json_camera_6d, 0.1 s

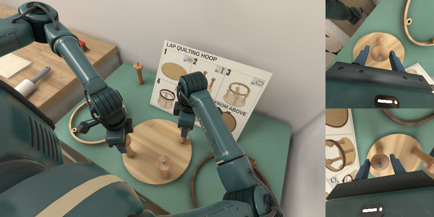R 82 64 617, 1 61 79, -22 78 -59, 57. L -132 111 583, 2 60 80, -8 -79 60, 57. Base. Camera 658, -1 -61 -80
{"right": {"position": [0.082, 0.064, 0.617], "rotation": [0.975, 0.170, -0.146, -0.224, 0.777, -0.589], "gripper": 0.057}, "left": {"position": [-0.132, 0.111, 0.583], "rotation": [-0.997, 0.073, -0.031, -0.077, -0.795, 0.602], "gripper": 0.057}, "base": [0.000, 0.000, 0.000]}

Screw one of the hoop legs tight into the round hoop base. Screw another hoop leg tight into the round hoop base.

{"right": {"position": [0.081, 0.064, 0.617], "rotation": [0.962, -0.222, 0.159, 0.273, 0.763, -0.586], "gripper": 0.057}, "left": {"position": [-0.131, 0.110, 0.583], "rotation": [-0.837, 0.445, -0.318, -0.546, -0.662, 0.513], "gripper": 0.057}, "base": [0.000, 0.000, 0.000]}
